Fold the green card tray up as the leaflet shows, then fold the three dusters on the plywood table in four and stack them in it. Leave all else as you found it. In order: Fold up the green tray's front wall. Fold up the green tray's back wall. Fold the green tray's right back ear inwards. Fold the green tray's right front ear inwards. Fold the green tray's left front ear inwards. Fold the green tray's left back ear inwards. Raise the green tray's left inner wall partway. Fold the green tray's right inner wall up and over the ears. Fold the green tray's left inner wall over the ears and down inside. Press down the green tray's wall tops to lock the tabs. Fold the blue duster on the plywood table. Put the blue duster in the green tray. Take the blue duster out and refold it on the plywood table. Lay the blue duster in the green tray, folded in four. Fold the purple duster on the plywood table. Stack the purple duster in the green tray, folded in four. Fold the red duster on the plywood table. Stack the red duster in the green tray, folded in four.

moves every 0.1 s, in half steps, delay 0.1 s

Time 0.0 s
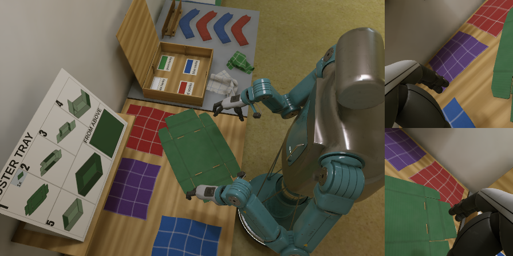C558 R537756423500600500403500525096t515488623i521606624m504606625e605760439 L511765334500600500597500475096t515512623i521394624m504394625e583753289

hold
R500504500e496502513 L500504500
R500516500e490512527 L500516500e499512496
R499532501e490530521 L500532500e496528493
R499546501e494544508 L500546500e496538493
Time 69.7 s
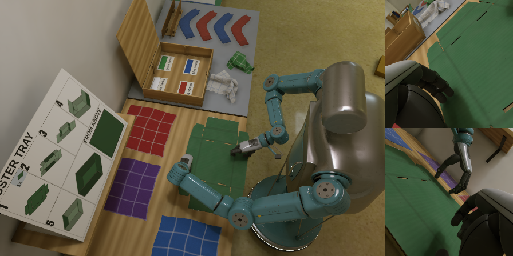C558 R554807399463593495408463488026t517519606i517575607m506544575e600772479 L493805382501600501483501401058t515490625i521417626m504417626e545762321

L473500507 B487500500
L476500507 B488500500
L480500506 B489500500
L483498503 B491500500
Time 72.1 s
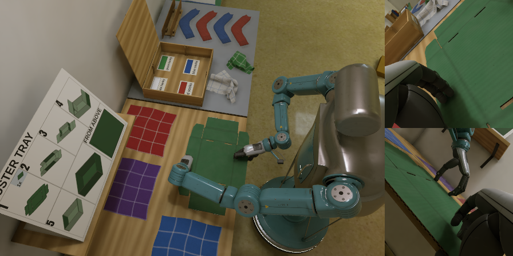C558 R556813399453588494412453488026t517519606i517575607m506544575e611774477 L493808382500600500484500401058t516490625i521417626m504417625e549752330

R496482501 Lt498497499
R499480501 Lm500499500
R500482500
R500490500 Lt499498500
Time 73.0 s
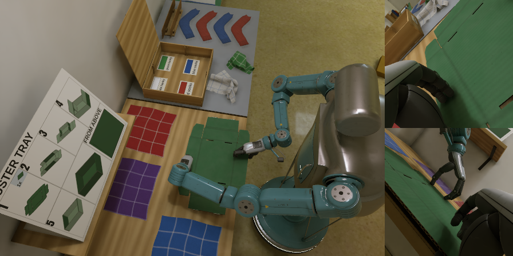C558 R555809399453588494413453488026t517518606i517575607m506544575e610772477 L493808381500600501484500401057t515489624i521417626m504417625e549752329

R496484501
R493472501e487486504
R493462501t499500499e482482504
R490454501
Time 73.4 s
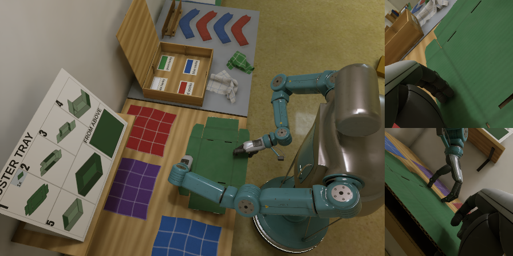C558 R554804399453588494413453488026t517518607i517575607m506544575e609771478 L493808381500600500484500401057t515489624i521417626m504417625e549752330

R487450501t499501499
R486448503 Li500500499
R483446503t500501499 Lt498498500
R480448503e475474503
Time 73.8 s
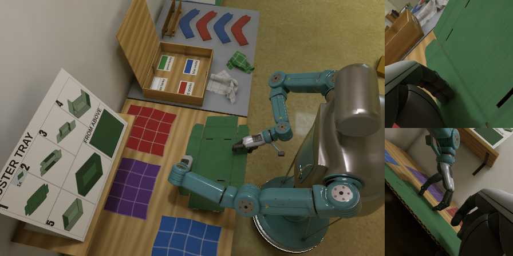C558 R552794400453588494413453488026t516518607i517575607m506544575e605767479 L493808381500600501484500401057t515489625i521417625m504417625e549752330

R477450503e473472501 Lm500501500
R476452504t501501499e477472503 Li500500501
R472452506t500501499e479472504
R472454506t500501500e480472503
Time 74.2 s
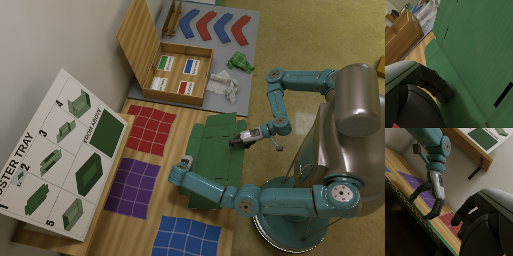C558 R547783400453588494413453488026t517519606i517575607m506544575e600762479 L493808381500600500484500401057t515489625i521417625m504417625e549752330

R472458506e480474503
R470462504
R469466506
R472470506t500500499
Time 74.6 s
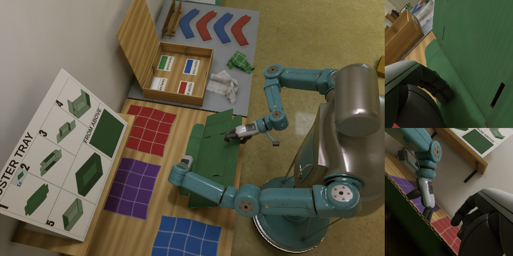C558 R541775402453588494413453488026t516519606i517575607m506544575e596757479 L493808381500600500484500401057t515489625i521417625m504417625e549752329

R476474504
R479480504
R483486503t501500500 Lt499499500
R487490501 Li501500500
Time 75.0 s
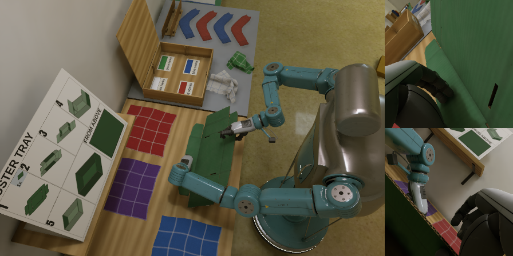C558 R536770403453588494413453488026t517519606i517575607m506544575e594753480 L493808381500600501484501401057t515489625i521417626m504417625e549752329

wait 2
R499500501
hold
R500502500
R504506499
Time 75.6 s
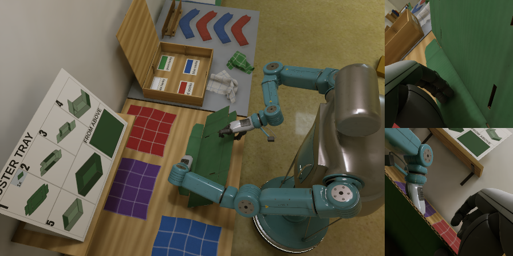C558 R535769403453588494413453488026t518518606i517575607m506544575e593752480 L493808381500600501484501401057t515489624i521417625m504417625e549752329

R510512499
R517518497
R521524496t499500499e507510501 Lt499499499
R525528494 Li500499500
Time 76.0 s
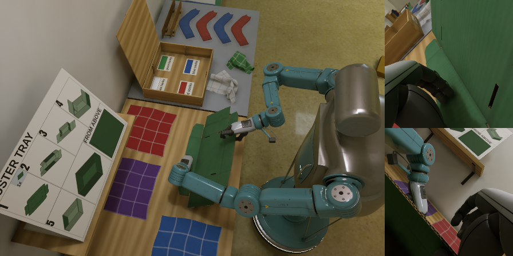C558 R538771402453588494413453488026t518518606i517575607m506544575e594754480 L493808381500600500484500401057t515489624i521417625m504417625e549752330

R528534494t499500500
R528536494 Lt499499500
R524536496
R521536496t501500500
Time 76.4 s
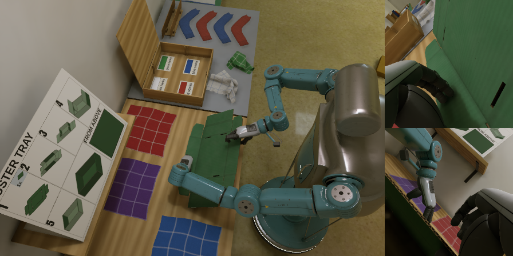C558 R544777401453588494413453488026t517518606i517575607m506544575e597758479 L493808381500600501484501401057t515489624i521417625m504417625e549752329

R518534496 Lt499499501m500499501
R514526497
R507518499t501500500 Lm500499500
R503512500 Li500501500
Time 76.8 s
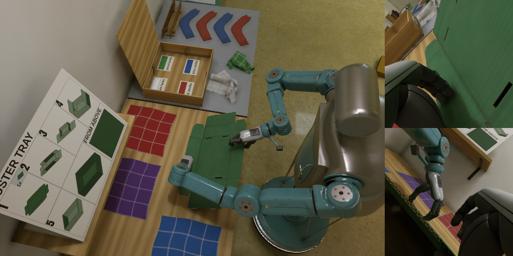C558 R548784400453588494413453488026t518518606i517575607m506544575e600762479 L493808381500600501484501401057t515489624i521417625m504417625e549752329

hold
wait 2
L500504500
L500500500
L499492501
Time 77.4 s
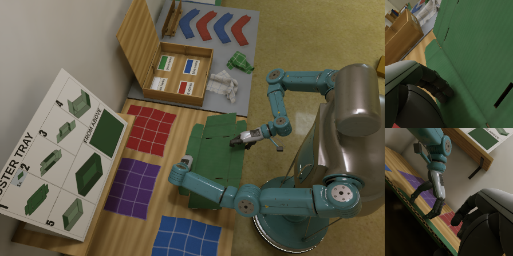C558 R548785400453588494413453488026t518518606i517575607m506544575e601763479 L493808382500600500484500401057t515489625i521417625m504417625e549752330

R501500499 L500484500
R503502500t499500500e499496501 L500474500
R504508499t498500500e500498503 L501468499t501501500
R507516499 L504460499
